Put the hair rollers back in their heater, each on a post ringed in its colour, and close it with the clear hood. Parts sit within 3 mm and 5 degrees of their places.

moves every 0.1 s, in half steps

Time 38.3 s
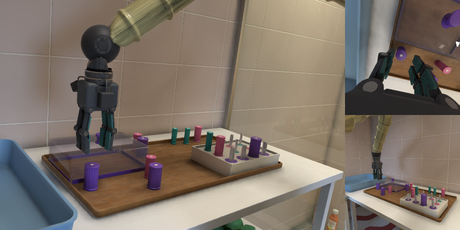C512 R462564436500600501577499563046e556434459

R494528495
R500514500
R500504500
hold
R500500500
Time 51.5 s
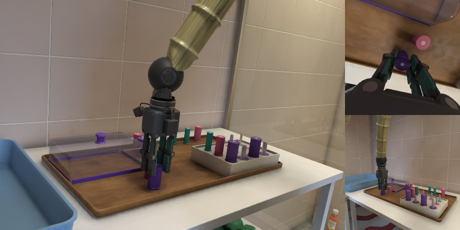C512 R500576446500600501577500563033e564417451

R504460502e537484531
R511432509e564474552
R525414516
R542412528
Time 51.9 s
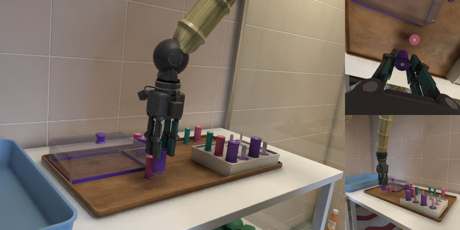C512 R503563448500600501577500563033e577411459

R553420537
R568436550e594458530
R579454559e590464526
R585470562e590472532
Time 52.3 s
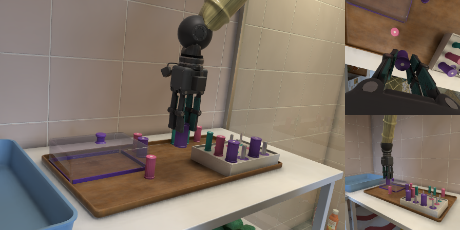C512 R517549458499600501577500564033e597402466

R589482564e585480534
R589492564e584488531
R589496564e582492529
R589500564e582494529
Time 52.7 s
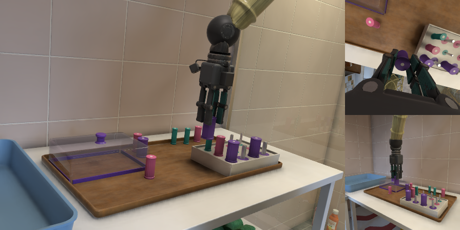C512 R537546472499600500577500564033e617399474

R589500564e582496527
R591500564e584500525
R589500564e584502523
R581508559e574506521
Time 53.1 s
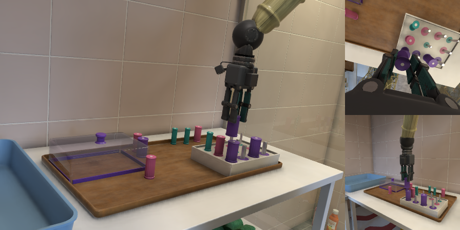C512 R556546486499600500577501564033e636399480

R570516552e555510519
R547528536
R523536518
R508530505
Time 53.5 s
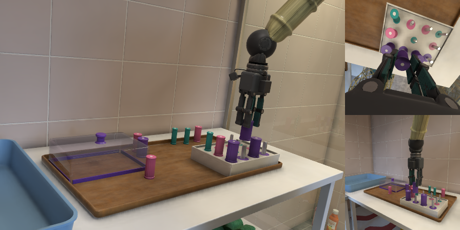C512 R567552494500600500577500564033e643402485

R500518500
hold
hold
hold
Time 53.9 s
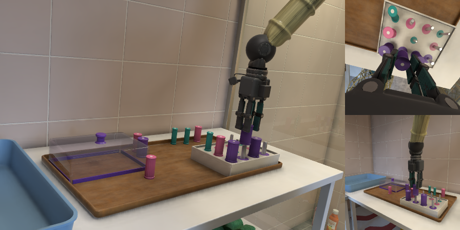C512 R567554494500600500577500564033e641402485

hold
R500500500
R500504500
R502506500
R500508500
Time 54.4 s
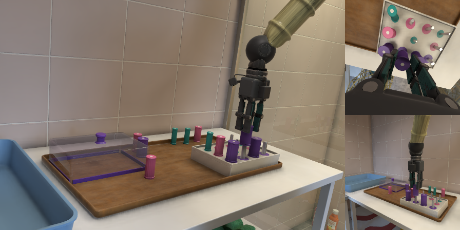C512 R567555495500600500577500564033e641403485

R500510498
R500512498
R500508500
hold
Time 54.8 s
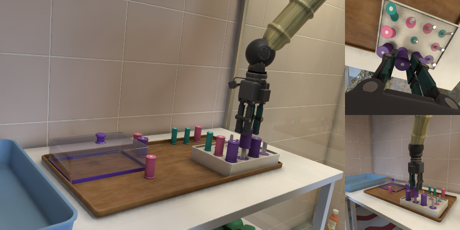C512 R567557495500600500577500564033e639404486

hold
R500510498e482498494
R500522498
R498532500
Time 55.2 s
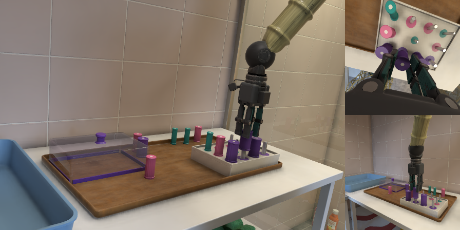C512 R568560494500600500577500564033e637404486

R498534500
R500528500
R500518500
R500510498
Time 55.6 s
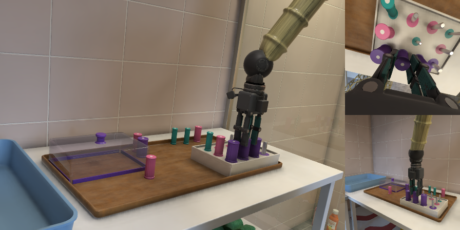C512 R567566495500600500577500564033e632407488

R500506498500500500510
R500502500500500500509
hold
hold
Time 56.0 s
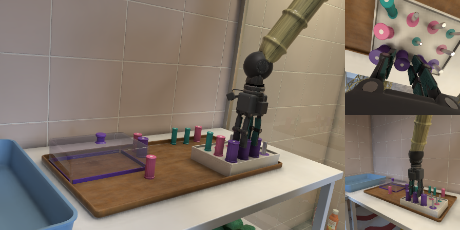C512 R567567495500600500577500564042e631407488

R498496498
R498482498e509488491
R500464498
R498450498
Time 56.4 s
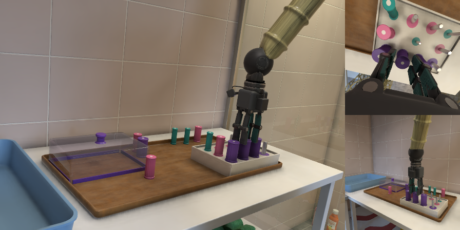C512 R567563494500600500577500564042e634405487

R490448495
R467464485e495484484
R438480472500500500497e453490482
R413492458e429500484
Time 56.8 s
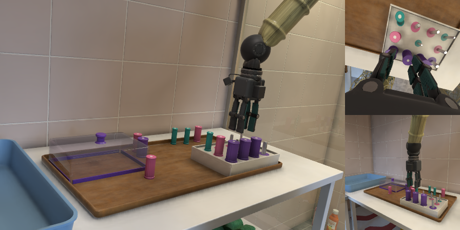C512 R560555491500600501577500564042e634402484

R404498453e419506485
R404500453e415510482
R402500455e417512483
R402500453e419514481
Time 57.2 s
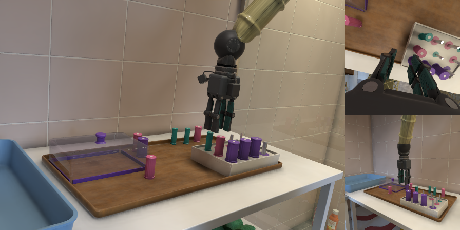C512 R539554481500600501577499563039e615404480

R402500453e422516479
R400502451e422520477
R402504453e424522477
R404510453e424526477
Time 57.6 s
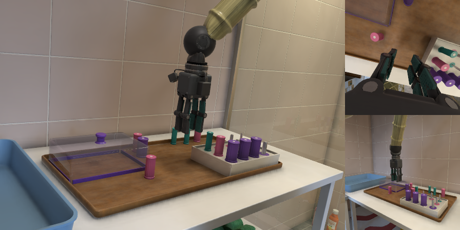C512 R518555471500600501577499563039e598408474

R406516456e424530477
R415526460e426536477
R429534468e433536482
R454540480e449534489
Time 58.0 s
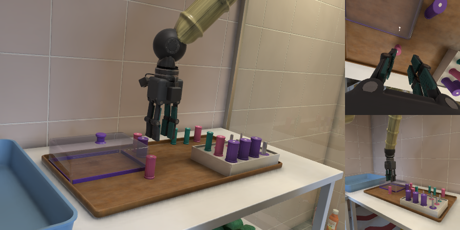C512 R499560462501600501577499563039e581415469

R477540490e464528495
R492530495
R498516498
hold
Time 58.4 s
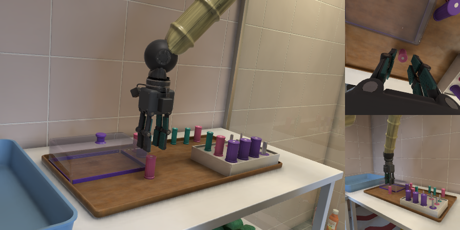C512 R496567461500600501577500563039e576420469

hold
hold
R502514502
R504528500
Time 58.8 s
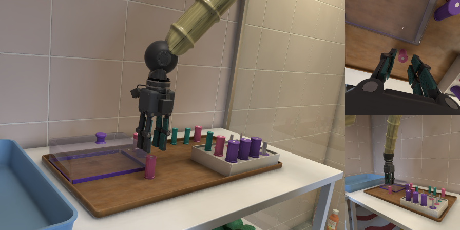C512 R496568461500600501577500563039e575420469

R502538500
R500540500e476520496
R500530500
R500518498
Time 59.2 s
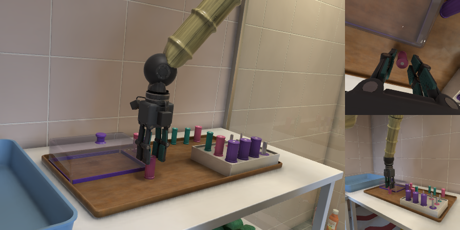C512 R496576461500600501577500563039e571425469

hold
R502502500
R500500500500500500478
hold
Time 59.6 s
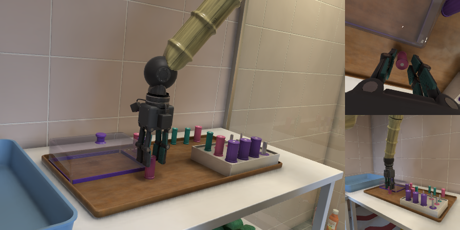C512 R496577461500600501577500563038e571425469

hold
hold
R500496500
R502482500
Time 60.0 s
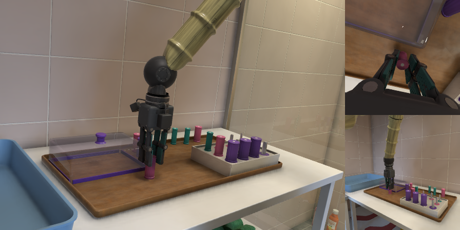C512 R496577461500600501577500563026e571425469

R504462502
R509438509e538462501
R519422518e554452505
R535418531e571452516
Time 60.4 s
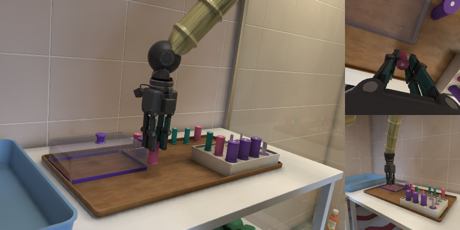C512 R498564463499600501577500563026e579418470

R548426546e580458525
R559440557e584466531
R567456564e583474533
R572470571e581482535
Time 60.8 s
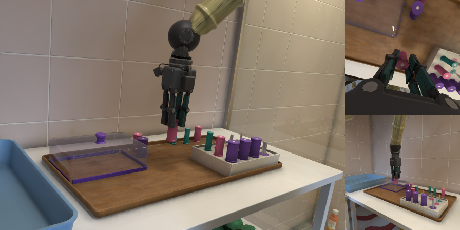C512 R511551475499600500577500563026e597410476

R572482573e577490535
R574490573e573494533
R576496573e571498532
R574498571e571502532
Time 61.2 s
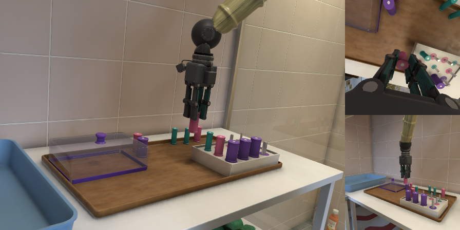C512 R527548491499600500577500564026e615408484

R574500571e572504528
R574500573e572506526
R572500569e570508526
R563502560e558508521
